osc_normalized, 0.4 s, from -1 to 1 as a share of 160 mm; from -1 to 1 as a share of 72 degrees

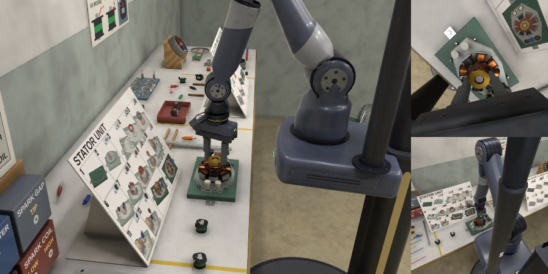R 344 58 876, 0 0 -100, 96 -26 0, 42. Base. Camera 148 1086 1483, 19 -87 -46, -97 -22 2

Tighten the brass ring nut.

[-0.001, 0.001, -0.002, 0.001, 0.000, -0.514, -0.02, 0.000, 0.000, 0.000]
